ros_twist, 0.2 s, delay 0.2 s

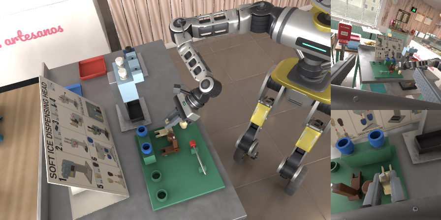R 534 -288 69, 67 -42 -62, -53 -85 0, 15. L 348 337 395, 59 -80 -7, -80 -60 8, 110. Camera 895 130 833, -41 -48 -78, -66 75 -11

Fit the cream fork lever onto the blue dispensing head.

right_twist: {linear: {x: -0.017, y: 0.000, z: 0.082}, angular: {x: 0.00, y: 0.00, z: 0.00}}
right_gripper: {position: 0.000}
left_twist: {linear: {x: 0.000, y: 0.000, z: 0.000}, angular: {x: 0.00, y: 0.00, z: 0.00}}
left_gripper: {position: 0.110}
